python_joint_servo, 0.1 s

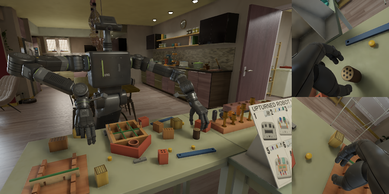R joints 97 54 -120 112 -139 56 -94, 490 -249 106, 2 0 -100, 100 -9 2, 25, tips 15 27 125, 24 67 125, 7 67 125, -10 40 66, -21 39 60. L joints 62 49 -71 85 46 -57 45, 585 303 81, 0 0 -100, -100 -6 0, 58, tips 15 -10 125, 24 -83 126, 6 -83 125, -10 -40 66, -21 -39 60. Torso joints 352. Base. Camera 1147 -336 462, -84 47 -26, 49 87 -1
right.servo_j([1.686, 0.941, -2.088, 1.959, -2.424, 0.969, -1.643])
right.gripper.move(0.025)
right.move_thumb(0.015, 0.027, 0.125)
right.move_index(0.024, 0.067, 0.125)
right.move_middle(0.007, 0.067, 0.125)
right.move_ring(-0.010, 0.040, 0.066)
right.move_little(-0.021, 0.039, 0.060)
left.servo_j([1.078, 0.860, -1.240, 1.475, 0.810, -0.987, 0.794])
left.gripper.move(0.058)
left.move_thumb(0.015, -0.010, 0.125)
left.move_index(0.024, -0.083, 0.126)
left.move_middle(0.006, -0.083, 0.125)
left.move_ring(-0.010, -0.040, 0.066)
left.move_little(-0.021, -0.039, 0.060)
torso.move(0.352)
base.move(0.000, 0.000, 0.000)

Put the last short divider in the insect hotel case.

right.servo_j([1.710, 0.998, -2.132, 1.833, -2.359, 0.826, -1.785])
left.servo_j([1.081, 0.861, -1.239, 1.478, 0.812, -0.990, 0.793])
left.gripper.move(0.059)
left.move_middle(0.006, -0.084, 0.125)
torso.move(0.351)
